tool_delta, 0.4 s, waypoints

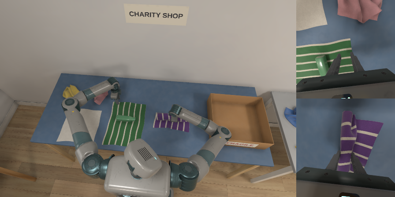R 184 1382 682, 3 96 28, -10 28 -96, 44. L -281 1342 820, 0 100 0, 11 0 99, 39. Base. Camera 2245, -1 85 53, 100 2 0

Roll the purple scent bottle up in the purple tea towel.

R500500499529500500495 L500500500 B500500500
